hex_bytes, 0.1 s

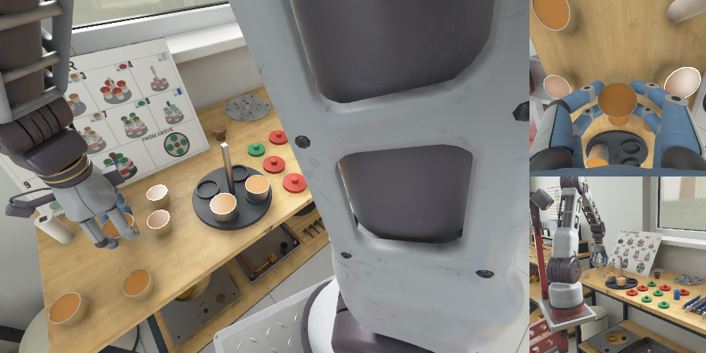R -280 394 225, 0 100 -1, -56 0 83, 37, tips 19 -26 146, 18 26 146, -18 26 146, -18 -26 146. Base. Camera 462, 0 74 67, 100 0 0

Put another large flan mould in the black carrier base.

71E8437847F47FA8B1D407F681E7F78007DF7F48007DC7F980081E7FA800800800
